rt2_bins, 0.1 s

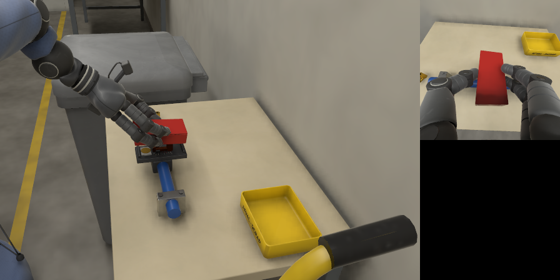R 772 -175 950, 74 9 -67, 12 -99 -1, 46, tips 0 -33 176, 15 32 177, -15 37 178. Base. Camera 774 -934 1420, 14 82 -56, 99 -13 5

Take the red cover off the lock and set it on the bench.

0 135 130 127 128 128 128 203 128 128 128 128 128 128 128 128 128 128 128 128
